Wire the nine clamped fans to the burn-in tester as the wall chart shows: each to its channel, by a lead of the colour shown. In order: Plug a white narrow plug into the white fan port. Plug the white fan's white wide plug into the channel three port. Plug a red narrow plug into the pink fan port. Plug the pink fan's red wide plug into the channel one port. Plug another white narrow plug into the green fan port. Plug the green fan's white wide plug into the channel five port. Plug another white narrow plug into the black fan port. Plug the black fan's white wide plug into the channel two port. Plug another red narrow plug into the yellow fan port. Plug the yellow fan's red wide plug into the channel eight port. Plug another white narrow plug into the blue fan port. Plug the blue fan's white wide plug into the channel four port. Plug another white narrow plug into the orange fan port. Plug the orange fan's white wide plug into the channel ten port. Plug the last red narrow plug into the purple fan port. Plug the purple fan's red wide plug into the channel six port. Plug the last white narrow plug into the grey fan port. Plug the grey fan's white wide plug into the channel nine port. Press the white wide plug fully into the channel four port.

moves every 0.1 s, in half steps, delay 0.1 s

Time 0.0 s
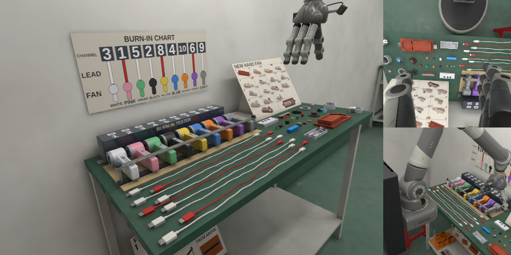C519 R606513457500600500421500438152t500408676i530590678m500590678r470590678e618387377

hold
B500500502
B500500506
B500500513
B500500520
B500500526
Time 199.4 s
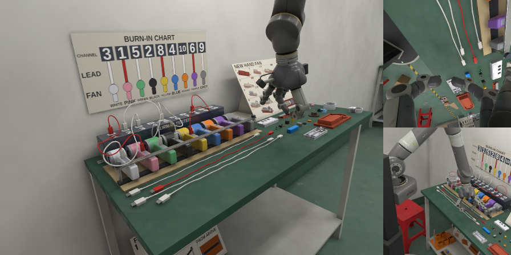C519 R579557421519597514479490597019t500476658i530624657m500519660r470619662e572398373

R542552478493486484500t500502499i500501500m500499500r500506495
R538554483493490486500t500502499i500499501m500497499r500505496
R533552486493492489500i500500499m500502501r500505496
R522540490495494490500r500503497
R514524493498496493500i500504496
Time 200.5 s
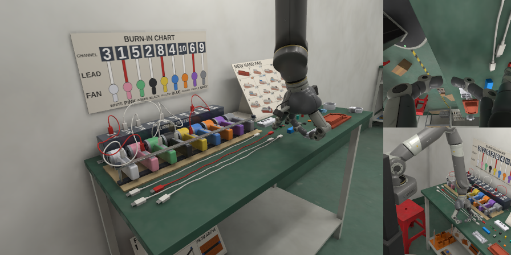C519 R591573415533594510467501594016t500479657i530625657m500518660r470622659e559415379

R500516500
R500526500
R500532500
R501528498
R501520498500500500500
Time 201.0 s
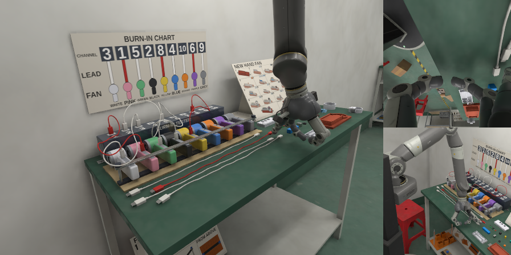C519 R591579415533594510467501594016t500479657i530625657m500518660r470622659e556420381

R506514490
R514508480
R526504467
R531502461
R528496464
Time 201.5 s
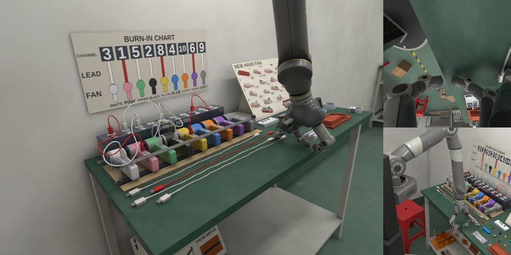C519 R594583411533594510467501594016t500479657i530626656m500519660r470622659e553423381

R517488477
R500474500
R485464521500498500500
R474472541502494501500
R466486552506490502500
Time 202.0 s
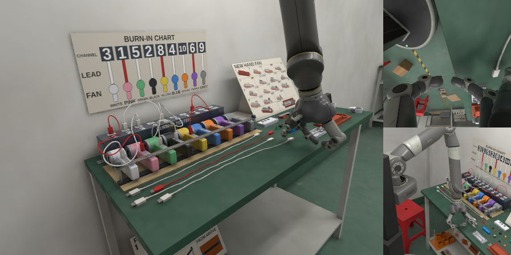C519 R597577408532594511466501594016t500479657i530625657m500519660r470622659e553418378

R461496561509486505500
R460500563509484505500
R463502563510486503500
R465502560510486503500
R474502543507490504500
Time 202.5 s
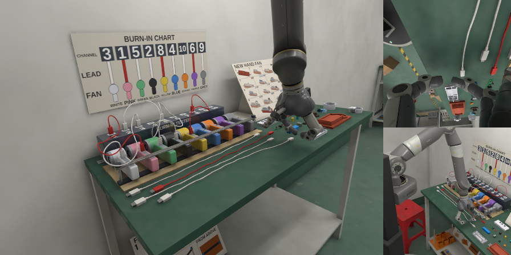C519 R586576425527594521455493589016t500479657i530625657m500519660r470622659e553419378

R484500525506494502500
R492500512
R496500505502498501500
R500500500
hold
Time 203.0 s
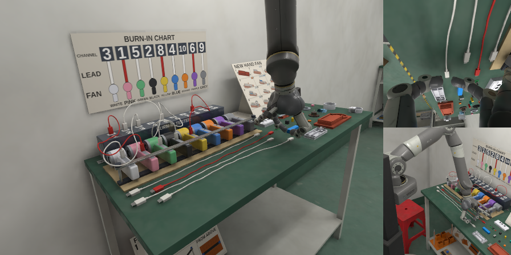C519 R582576432524593526450489586016t500479657i530625657m500519660r470622659e551421378

hold
R500504500500496500500
R500510503500492500500
R500520503502486501500
R500526503503482503500
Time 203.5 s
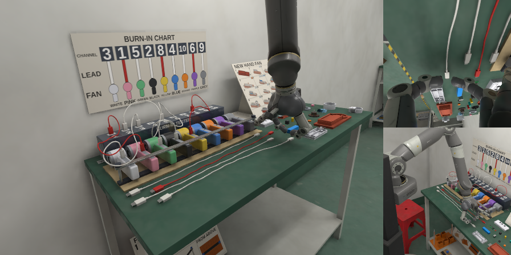C519 R582577432523593527447489584016t500479657i530625657m500519660r470622659e550422378

R502526501504484501500e461540488
R500522503503490500500e466536487
R500516503502496501500
R502512501
R500508500t500500501
